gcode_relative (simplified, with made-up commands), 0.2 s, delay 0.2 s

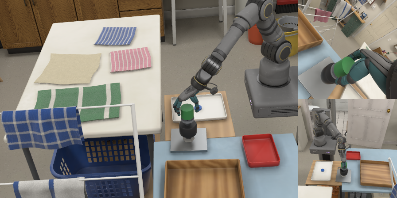R 460 308 160, -2 1 -100, 99 13 -2, 59, tips 13 3 105, 18 75 106, 3 75 106. Base. Camera 467 1647 1221, 8 -80 -59, -99 -3 -10

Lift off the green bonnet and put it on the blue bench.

G91 G1 X0.0 Y-0.6 Z-0.4 A-0.2 B0.1 C-23.0 S59.0
